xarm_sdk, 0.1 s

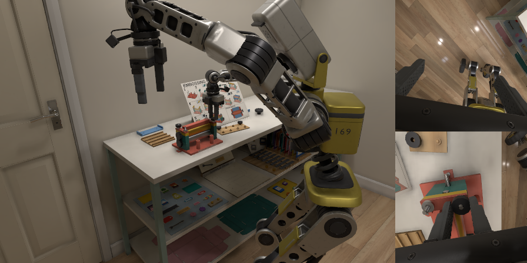R 437 -366 135, 0 0 -100, -84 54 0, 27. L 458 317 441, 0 0 -100, 0 -100 0, 110. Base. Camera 157 985 622, 24 -89 -38, -97 -25 -5
right.set_servo_cartesian([437.3, -365.9, 134.9, -179.9, 0.0, -122.8])
right.set_gripper_position(207)
left.set_servo_cartesian([458.3, 316.5, 441.4, 180.0, 0.0, 0.0])
left.set_gripper_position(850)
base.move(0.0, 0.0, 0.0)

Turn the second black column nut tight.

right.set_servo_cartesian([436.9, -366.1, 134.9, -179.9, 0.0, -121.8])
right.set_gripper_position(128)
left.set_servo_cartesian([458.0, 316.5, 441.6, 180.0, 0.0, 0.0])
